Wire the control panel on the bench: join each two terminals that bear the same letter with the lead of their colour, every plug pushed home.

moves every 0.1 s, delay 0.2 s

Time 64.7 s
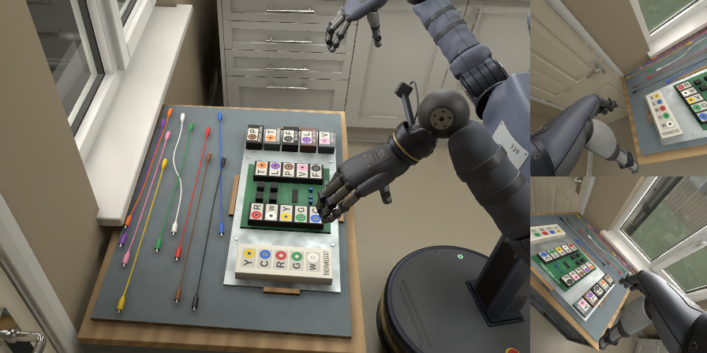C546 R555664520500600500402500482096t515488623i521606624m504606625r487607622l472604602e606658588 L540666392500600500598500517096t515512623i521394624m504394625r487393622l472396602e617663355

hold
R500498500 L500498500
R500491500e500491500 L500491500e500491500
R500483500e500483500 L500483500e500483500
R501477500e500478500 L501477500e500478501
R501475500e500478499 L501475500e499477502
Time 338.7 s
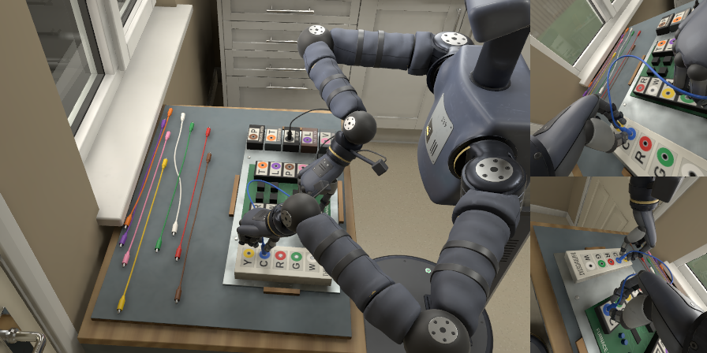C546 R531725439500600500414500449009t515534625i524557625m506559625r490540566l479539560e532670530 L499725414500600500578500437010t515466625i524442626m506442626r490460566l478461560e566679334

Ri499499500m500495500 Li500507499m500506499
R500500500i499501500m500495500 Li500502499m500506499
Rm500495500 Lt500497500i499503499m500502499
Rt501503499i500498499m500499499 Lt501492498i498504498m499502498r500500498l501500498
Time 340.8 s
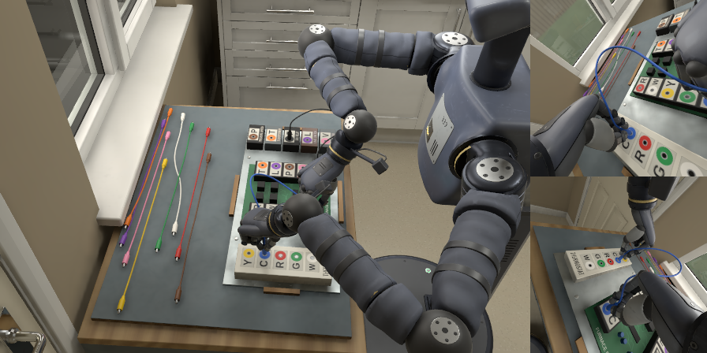C546 R531725440500600500414500449000t515538624i525552626m506546624r490542559l479541554e532670531 L500725413500600500578500437000t515465624i525451625m506453624r490459559l478459554e566678333

R499507501
hold
L499507499
Rt501508498m500499500r499499501l500500501 L499508499i498505498r500500501
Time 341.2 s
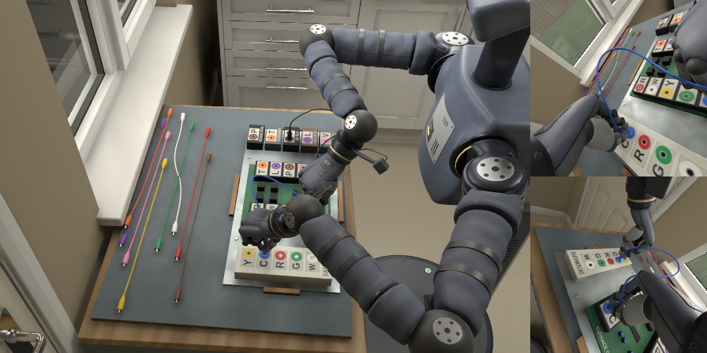C546 R531725440499600500414499449000t515538625i525552626m506546624r490542559l479541554e532671532 L500725413499600500578500437000t515465624i525451625m506454624r490459559l478459554e567679333

R498509501 L499510499r500500502
R498511502r500499502 L499512499l501501501
R499513502t501509497m500499500l501499501 L499513498m500501500
R499513502501500499500i497494498 L498514497
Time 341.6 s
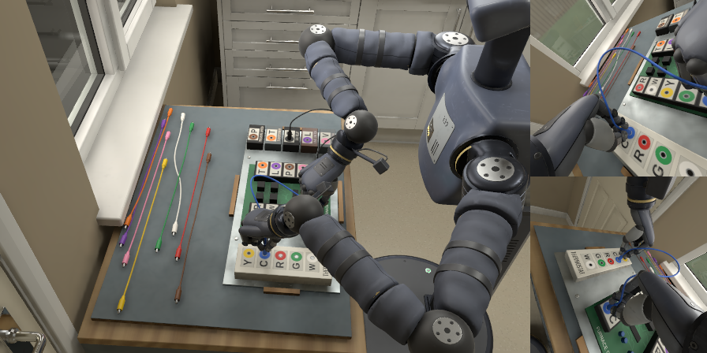C546 R531725440499600499414499449000t515538625i525551626m506545624r490541560l478541554e532671532 L500725413499600500578501437000t515465624i525451625m506454623r490459560l478459554e567679333

L498513497t501492498
hold
hold
R498509502
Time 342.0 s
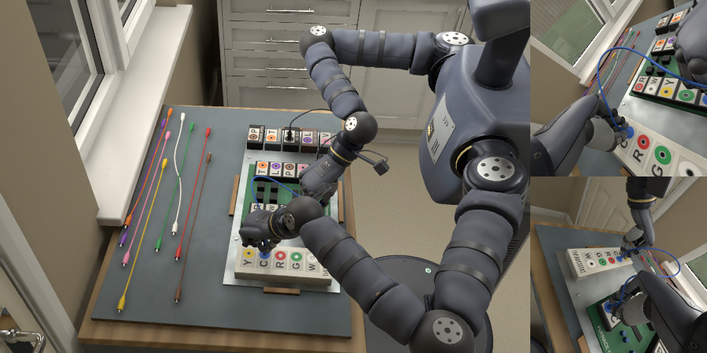C546 R532727440499600499414499449000t515538625i525552626m506545624r490541561l479540555e532672532 L500727413499600500578501437000t515464624i525451625m506456623r490459561l479460555e567679333

R498508501 L499507499
R499505501 L500505499
R499503500t501507498i498495498m500501500r500500501l500500501 L500503500t501494498i498504499m500498501r500500501l500500501
R500501500t501500499i500504500m501509501r500500502l500500502 L500501500t500499499i499497500m501491502r500500502l500500502
R500500500t500493500i500509500m501517502r500499503l500500503 L500500500t500506500i500488501m501483502
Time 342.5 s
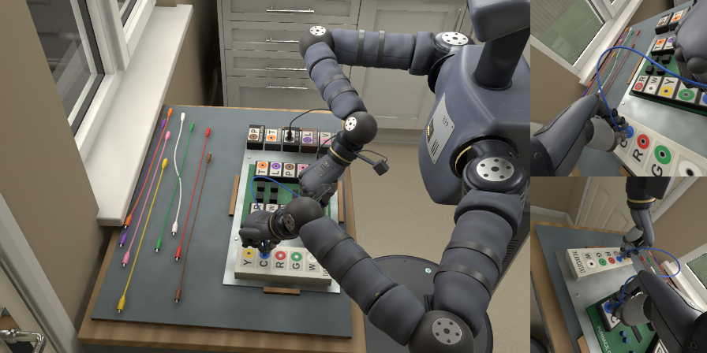C546 R532727440499600499414499449000t515538625i525552626m506545624r490541561l479540555e532672532 L500727413500600500578500437000t515464624i525451625m506455623r490459561l479460555e567679333

R500499500t500490500i500511499m501519502r500499503l500500502e499496499 L499499500t500508500i499485500m501481502r500500502l500500502
R500497500i500511499m500517502r500500502l500500502e500493500 L499498500i499487499m500483502r500500502l500500502
R500496500i499507499m500506500r500500502e500496501 L500496500i499492498m499493500
R500495501i499503500e500497502 L500494499i500497499m500499500r500500502l500500501
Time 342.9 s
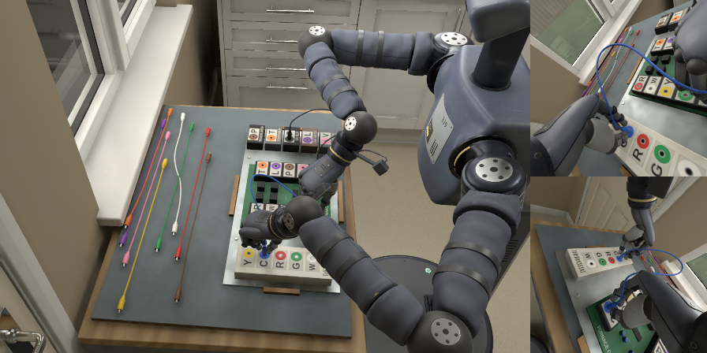C546 R532726440500600500414500449012t515533624i525560626m507560625r490540564l479539558e532671531 L500726413500600500578500437012t515468624i524442626m507440625r490459563l479460557e567679333

R499494503m500499500 L499494498i500499500m500501500
R497493507m500499500 L496493494i500500501r500501501
R496493512 L494493489
R496492518i500499500 L494492483i500501500
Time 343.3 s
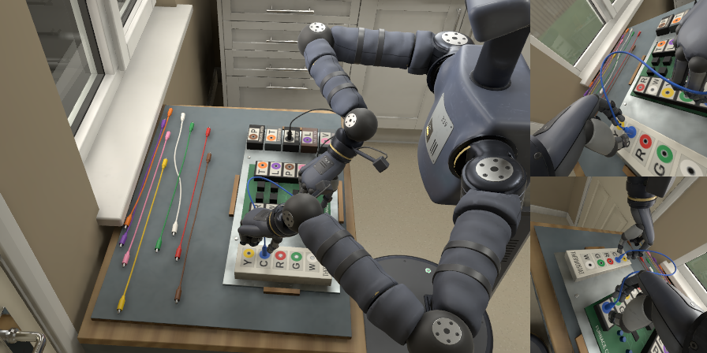C546 R531724441500600500414500449023t515529624i524566625m507566625r490540566l478539559e532669532 L500724413500600500578500437023t515472624i524434625m506434625r490459566l478460559e567678333

R498492523 L496492478
R502491526 L499491474
R505490527 L502489472
R506491525 L503490474
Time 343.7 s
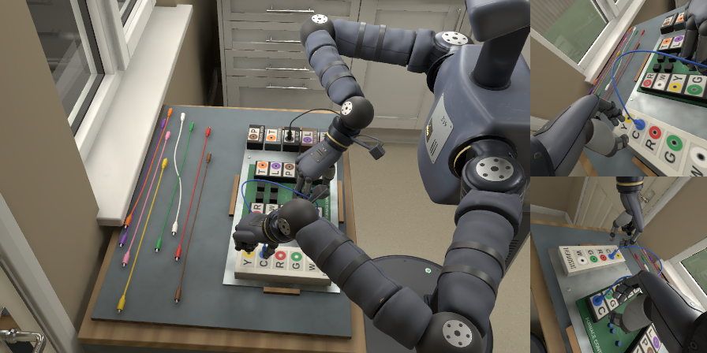C546 R530721448500600500414500449022t515528624i524566625m506566625r490540566l478539559e534667540 L498721406500600500578500437022t515472624i524435625m506434625r490460566l478461559e570677331

R505493520 L503492480
R503496512e506494512 L502496487
R501498505 L501498494
hold
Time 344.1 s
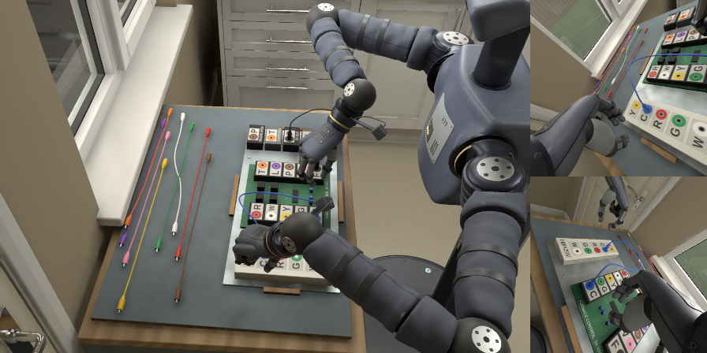C546 R532717459500600500414500449022t515528624i524565625m506566625r490540566l478539559e538666551 L499717395500600500578500437022t515472624i524435625m506434625r490460566l478461559e578674328

hold
hold
hold
hold
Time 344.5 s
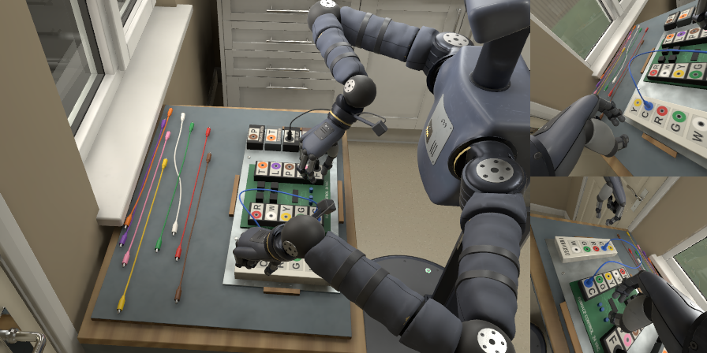C546 R532716460500600500414500449022t515528624i524565625m506566625r490540566l478539559e539664553 L499716393500600500578500437022t515472624i524435625m506434625r490460566l478461559e579675327

hold
hold
hold
Li500499500
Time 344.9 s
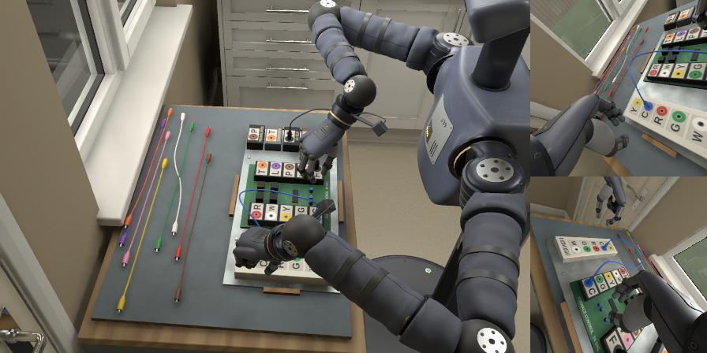C546 R532716460500600500414500449022t515528624i524565625m506566625r490540566l478539559e539664553 L499716393500600500578500437022t515472624i524435625m506434625r490460566l478461559e579675327

Lt500505502i500493502m500505497
Lt500518503i498479503m499517484
Lt500530501i497468500m499520468
Lt501532497i494470496m499514462
Lt501523496i494481496m501503471
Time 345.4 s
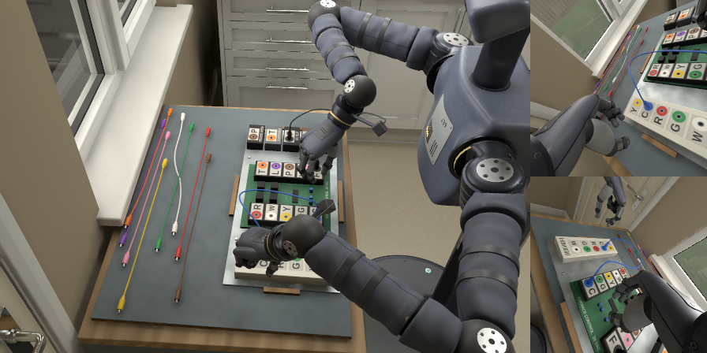C546 R532716460500600500414500449022t515528624i524565625m506566625r490540566l478539559e539664553 L499716393500600500578500437030t515479626i523425628m506442619r490460566l478461559e579675327

Lt500512497i495492497m501500484
Lm501501492
hold
hold
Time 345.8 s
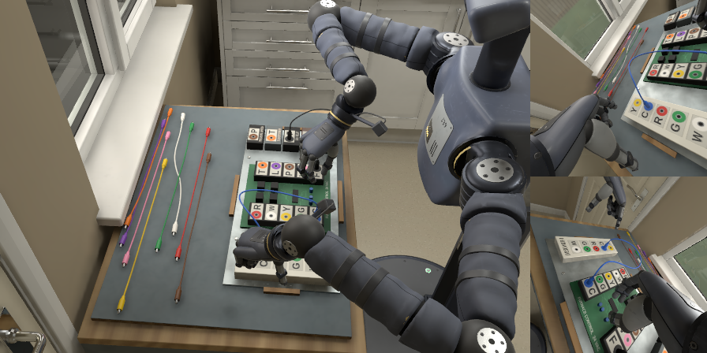C546 R532716460500600500414500449022t515528624i524565625m506566625r490540566l478539559e539664553 L499716393500600500578500437071t515511623i516395624m506455578r490460566l478461559e579675327

Lm500500499
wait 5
Rt500496501i500505501m500497498
Rt500485503i498518503m499486487
Rt500471501i497531501m499479470
Rt500467498i493532497m499483457
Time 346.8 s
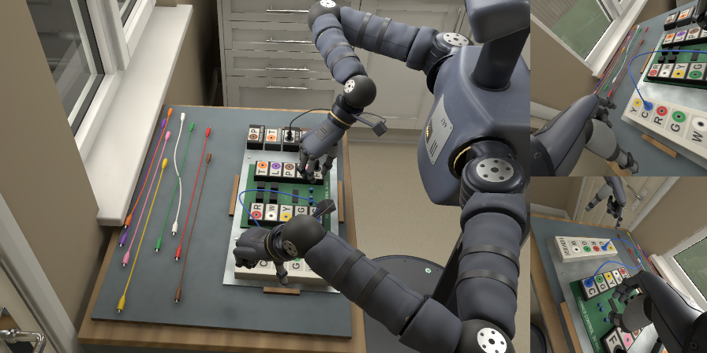C546 R532716460500600500414500449023t515528624i524567626m506565625r490540566l478539559e539664553 L499716393500600500578500437072t515513623i515395623m506456574r490460566l478461559e579675327

Rt501475496i494521495m501493466
Ri495509497m501499485
Rm501500495
Rm500501497
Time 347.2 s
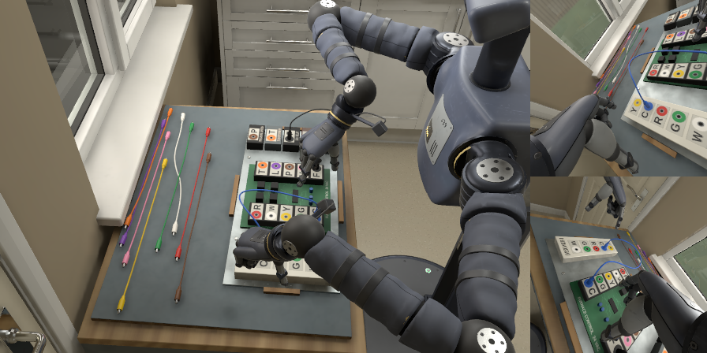C546 R532716460500600500414500449065t515493625i517603625m505543581r490540566l478539559e539664553 L499716393500600500578500437072t515513623i515395623m506456574r490460566l478461559e579675327

Rm500501497
hold
hold
hold
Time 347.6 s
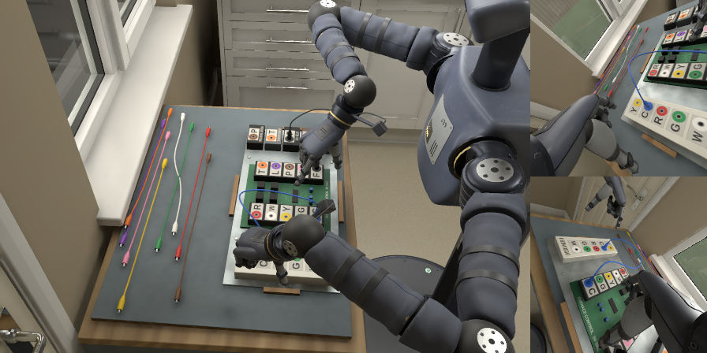C546 R532716460500600500414500449072t516488623i515605624m506544574r490540566l478539559e539664553 L499716393500600500578500437072t515513623i515395623m506456574r490460566l478461559e579675327

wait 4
R498493501501501500500t499504501i500498500 L498493500499499501500t500498501i500503502
R494485503502503501500t499515501i500490501 L496485501498497501500t500490501i500517502
R489473506503506501500t500516501i500487501 L494473501497494501500t500488502i500518502e490493503
R484464509505508501500t500513500i500485501 L491464501495492502500t500487501e485491505
R478464512506509501500t500513500i500486500 L487464501495491502500i500511500e480491508
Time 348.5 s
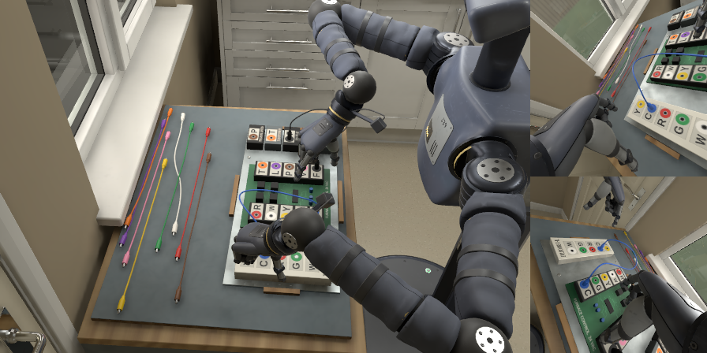C546 R531712461499600502412500452058t515498624i515598625m506544574r490540566l478539559e539662552 L498712393499600498580499439061t515508624i515406626m506456574r490460566l478460559e578674328

R473471514506509501500t500515500i500487500e503486499 L483471501495491502500i500511500e478492510
R466483518506508502500t500515500i500488500e505488504 L478483501494491502500t500496499i500511500
R460494522505508502500t500511500i500488500 L475494501494491502500t500491500i500512500
R456500524505508502500t500508500i500488500 L473501501495491502500t500490500i500513500
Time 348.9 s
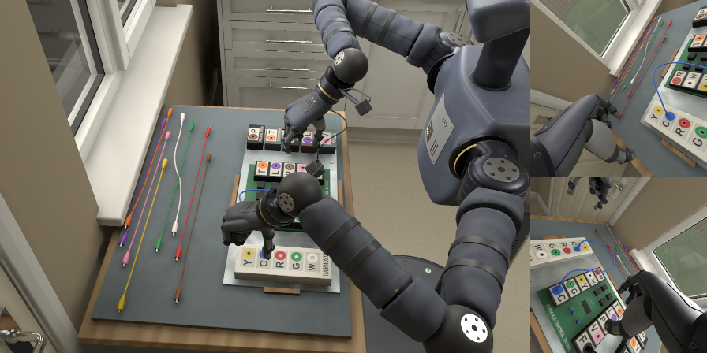C546 R520698466499599511407503464031t515516624i515580625m506544574r490540566l478539559e540653552 L491698393497599490587498451043t515496625i515421626m506456574r490460566l478461559e570670331

R455505524505508501500t500508500i500490500 L472505500495492502500t500491500i500506500
R454506524505508501500t500501499i500497499r500501499 L472506500495492502500t500491499i500506499
R454507524506508502500t501507498i501492498m500500498r500501498l501500498e499501499 L472507500495492503500t500490500
R456508524506508502500t500501500i499500500m500500501r499500500l501500500 L473508501495492503500t500488500
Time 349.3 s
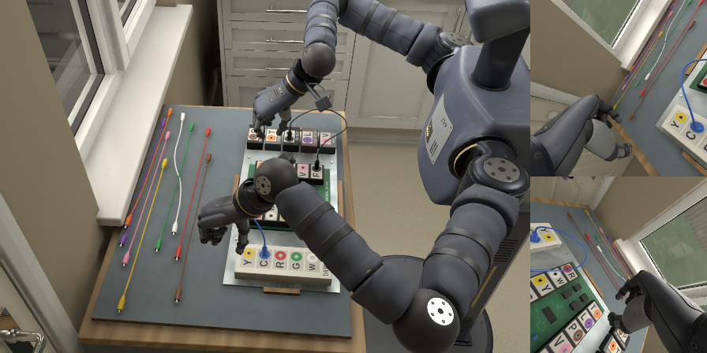C546 R501698477499598518403503476014t515527624i515566625m506544574r490540566l478539559e542652554 L479698393496598482593497463025t515485625i515433626m506457574r490460566l478460559e560670337

R458510523505508502500t500503500i500497500m500500499r499500500 L474511501495492502500t500498500i500501500
R462518520505508502500t500507499i501493499m500500497r500500498l500500498 L476518500495492502500t500496499i500506499m500500499r500500499
R465525518505508502500t500501501i500500501m500500501r500500501l500500501 L478524500495492503500t500496499i499500500m499500500r499500500
R468531516505508502500t500501500i500499500m500500501r500500501l500500501 L481530501495492503500t500495499i500501499m499500500
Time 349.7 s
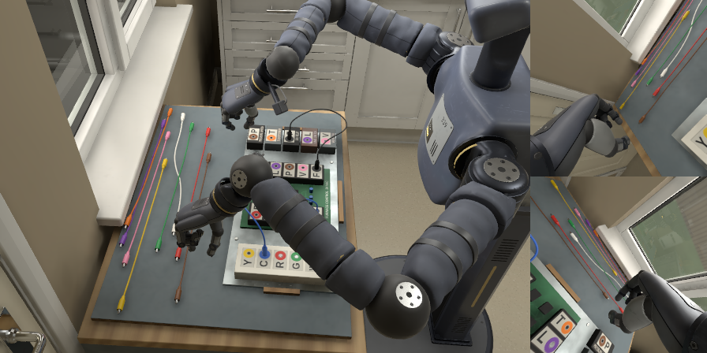C546 R482702488500596526401503488009t515530624i515563625m506544573r490540565l479539559e540654552 L468703393496597474597497475014t515476625i516436625m506457574r490460566l478460559e551670344

R471533515505507502500t500497501i499504501m500500502e492513486 L482533501495492502500t501491498i501506498m500500498r500499498l501500498
R473533514504507502500 L483533500495493502500t500501501i500498501m501500500r500500501l501500501e487510515
R476530513504506502500 L485530500496494502500t500498500i500501500m501500500r501500500l501500500e488507514
R482523510503504502500 L489523501497495502500t499502501i499495501m500500501r500500501l500500501
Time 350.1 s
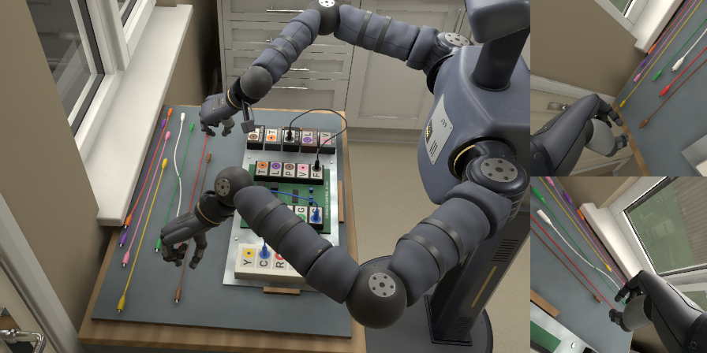C546 R468716495502594534400502500007t515531624i516562625m506544574r490540566l479539559e537660547 L459716393497594467599498487004t516468623i516442624m506456573r490460565l479460558e545675350

R488515507502503501500 L493514501498497501500i499497501
R494506503 L497506500
hold
hold
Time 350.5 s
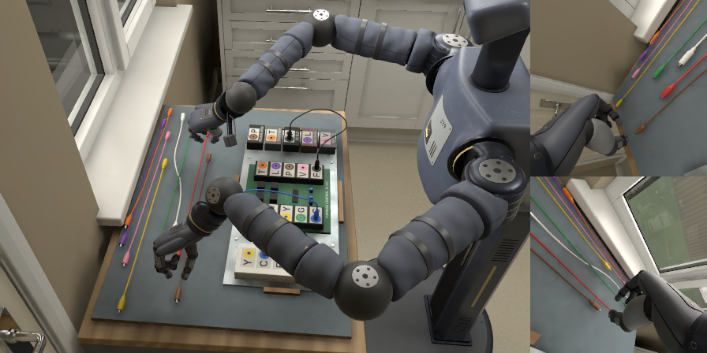C546 R461725499503593537400500506008t515530624i515563625m506544574r490540566l479539559e535666542 L455725393498593463600500493009t515470624i515437625m506456574r490460566l479461559e541678355

R501499500
hold
hold
R500503499505501500500 L500502501495499501500
R500506498510502499500 L500506501490499501500
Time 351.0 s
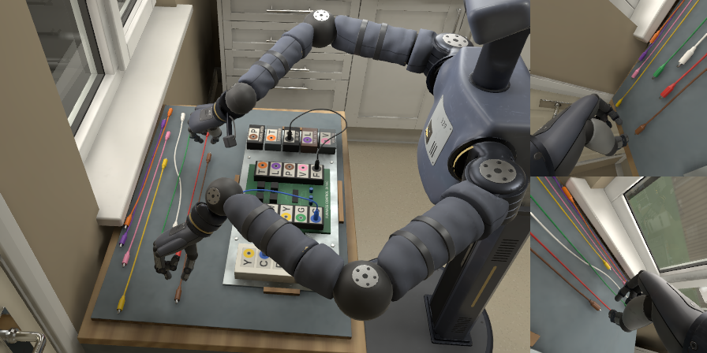C546 R461725499502593537400500506008t515530624i515563625m506544574r490540566l479539559e535666542 L455725393497593463600500493009t515471624i515436626m506456574r490460566l479461559e541678355

R500510496515502498500 L500510502486500501500
R500512496518502498500 L499512502483500501500
R501513496519502498500 L499513503481500501500
R501513496518503498500 L500513503481500501500
